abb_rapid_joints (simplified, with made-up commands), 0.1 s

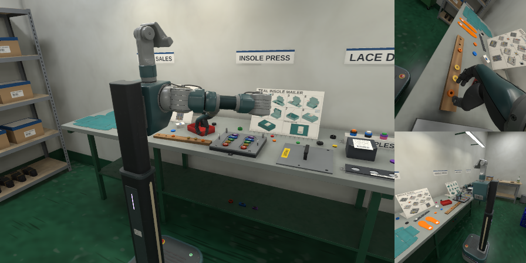R joints 78 59 -94 122 90 -46 -23, 406 -70 71, 0 0 -100, 17 99 0, 34, tips 15 22 124, 24 71 125, 6 72 125, -10 40 66, -21 39 60. Torso joints 713. Base. Camera -795 -733 603, 81 47 -35, 49 -87 -4
MoveAbsJ [77.7,59.4,-93.9,122.2,90.3,-46.2,-22.7], v10, fine, tool0;
g_MoveTo 34.0;
Set_thumb [15.0,22.4,124.2];
Set_index [23.7,71.3,125.4];
Set_middle [6.0,71.6,124.9];
Set_ring [-10.0,40.4,66.1];
Set_little [-21.5,39.2,59.9];
Set_torso [712.6];
Set_base [0.0,0.0,0.0];

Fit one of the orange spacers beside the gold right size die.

MoveAbsJ [76.8,59.3,-94.1,121.6,90.3,-45.7,-24.0], v40, fine, tool0;
Set_thumb [15.2,22.6,124.5];
Set_index [23.7,70.9,124.9];
Set_middle [6.0,71.1,125.2];
Set_ring [-10.0,40.4,66.4];
Set_little [-21.2,38.8,59.6];
Set_base [0.1,0.0,0.0];
